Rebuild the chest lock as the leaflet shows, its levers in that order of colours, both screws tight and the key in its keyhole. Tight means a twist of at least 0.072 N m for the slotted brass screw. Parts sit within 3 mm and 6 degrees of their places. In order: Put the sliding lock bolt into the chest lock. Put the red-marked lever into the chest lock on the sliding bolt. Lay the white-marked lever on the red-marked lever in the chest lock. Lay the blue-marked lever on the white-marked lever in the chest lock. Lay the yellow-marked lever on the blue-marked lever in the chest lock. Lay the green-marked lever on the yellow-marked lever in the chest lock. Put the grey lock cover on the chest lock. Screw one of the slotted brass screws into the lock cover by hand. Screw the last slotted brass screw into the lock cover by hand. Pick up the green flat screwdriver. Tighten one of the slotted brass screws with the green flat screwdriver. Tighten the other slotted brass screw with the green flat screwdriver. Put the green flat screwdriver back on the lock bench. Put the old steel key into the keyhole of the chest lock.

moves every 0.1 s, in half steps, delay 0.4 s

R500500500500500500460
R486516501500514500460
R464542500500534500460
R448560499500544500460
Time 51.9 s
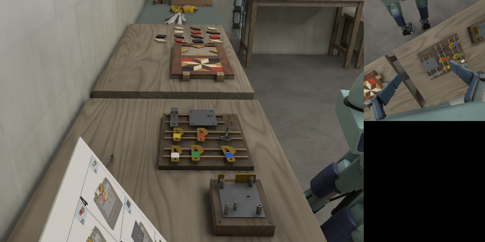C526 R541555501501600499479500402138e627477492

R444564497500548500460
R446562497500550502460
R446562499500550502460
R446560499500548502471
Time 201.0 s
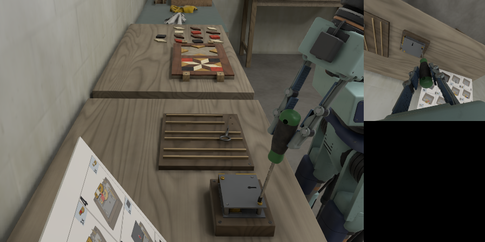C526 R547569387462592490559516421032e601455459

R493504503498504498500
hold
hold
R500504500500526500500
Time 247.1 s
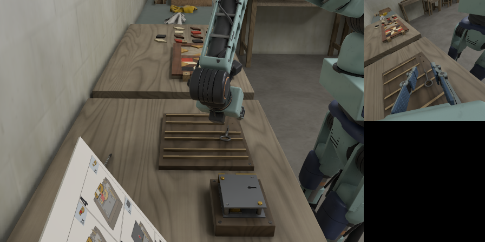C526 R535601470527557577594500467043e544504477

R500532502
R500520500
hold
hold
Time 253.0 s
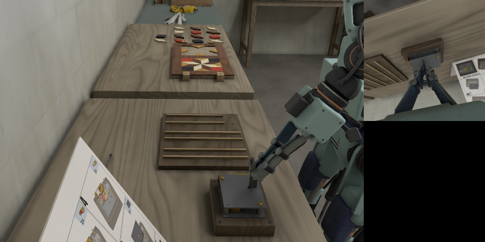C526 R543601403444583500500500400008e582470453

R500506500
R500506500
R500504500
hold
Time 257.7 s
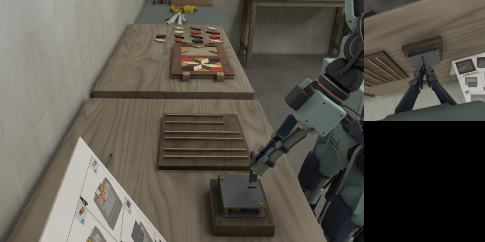C526 R543597403444583501501502400008e584468455

R500510500
R500508500
R500504500
hold
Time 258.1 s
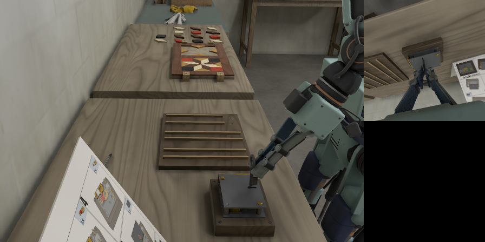C526 R543599403446584501501501400008e583469454

hold
R500500500
R500496500
R498494500
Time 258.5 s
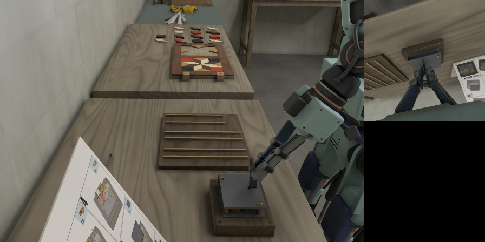C526 R543601403446584500501501400008e582470453

R498494500
R498498500502500500500
R498504500
R498506500
R500506500
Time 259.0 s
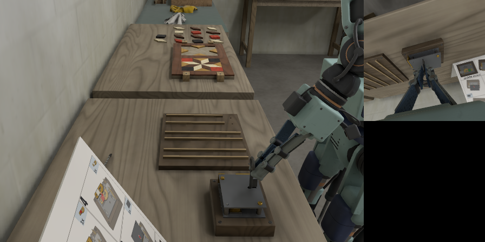C526 R543600403446584501501501400008e583470454

hold
hold
hold
R500510500
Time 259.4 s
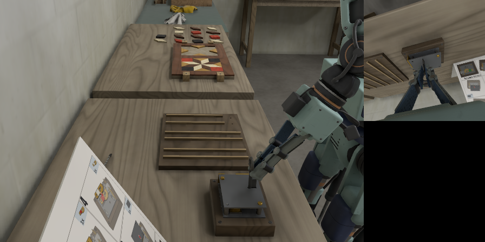C526 R542601403446584501501502400008e582470453

R500520500
R500522500
R500518500
R500514500
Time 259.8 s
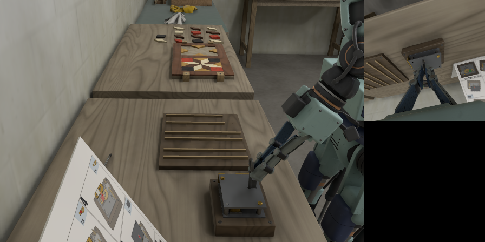C526 R542601403446584501501502400008e582470453

R500510500
hold
hold
R500502500500500500536
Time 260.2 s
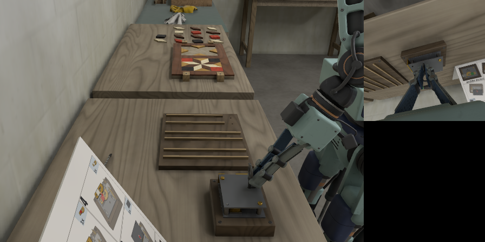C526 R542606403446584501501502400008e580473451

hold
hold
hold
hold
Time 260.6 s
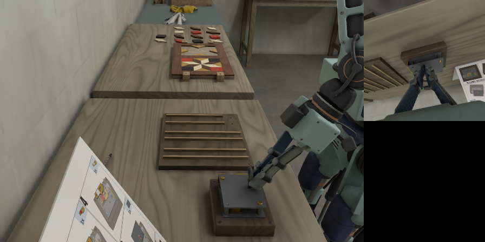C526 R542607403446584501501502400008e580474450

R500502500
R508492501
R518474501
R527456498500500500526
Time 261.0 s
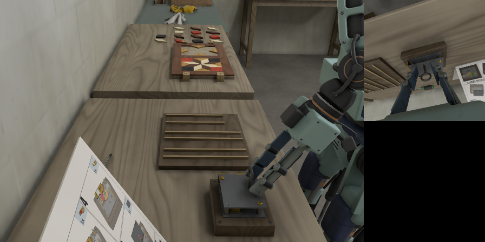C526 R542606403445584501501502400044e580474450

R531452498
R532446501
R532436501500500502500
R534428501497500504500
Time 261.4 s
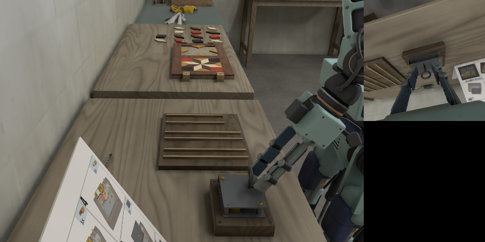C526 R545603403445584501501502400044e581472451

R536426499497502504500
R529440498499502504500
R514474500
hold
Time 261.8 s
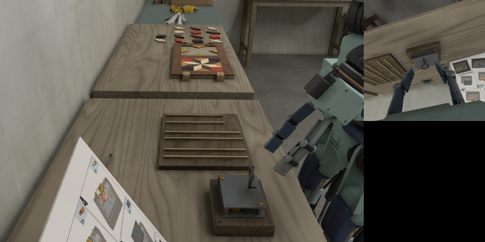C526 R552590403445583500501501400070e590464457

R498502500
hold
hold
hold
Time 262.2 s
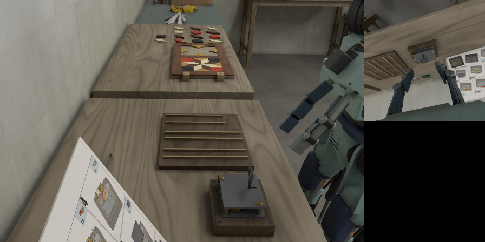C526 R557580403443582500500500400070e600458463

hold
hold
hold
hold
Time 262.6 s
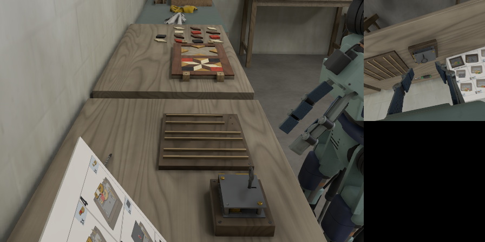C526 R557580403443582500500500400070e599458463

hold
hold
hold
hold
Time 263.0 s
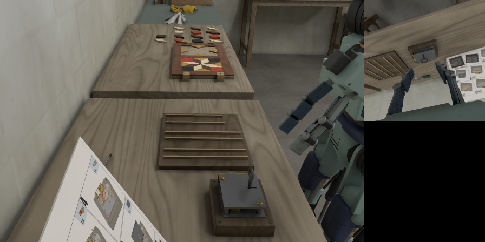C526 R557580403443582500500500400070e599458463

hold
hold
hold
hold
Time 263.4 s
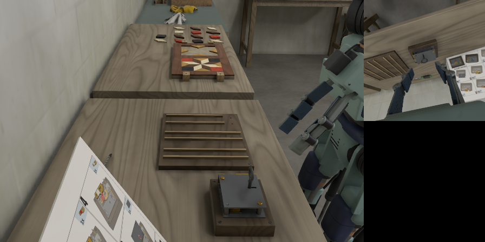C526 R557580403443582500500500400070e599458463

hold
hold
hold
hold
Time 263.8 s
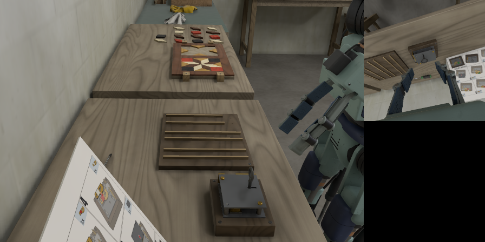C526 R557580403443582500500500400070e599458463

done
